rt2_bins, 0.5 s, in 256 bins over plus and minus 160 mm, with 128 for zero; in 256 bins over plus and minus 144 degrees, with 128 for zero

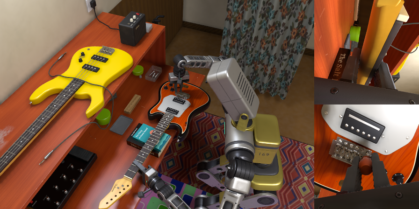R 364 -379 106, 2 5 -100, 94 33 3, 17. L 518 145 85, 78 -63 -1, -3 -5 100, 22. Base. Camera 263 916 1368, 12 -67 -73, -99 -15 -3

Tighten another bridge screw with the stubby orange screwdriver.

0 126 125 128 126 126 185 232 128 128 128 128 128 128 255 128 128 128
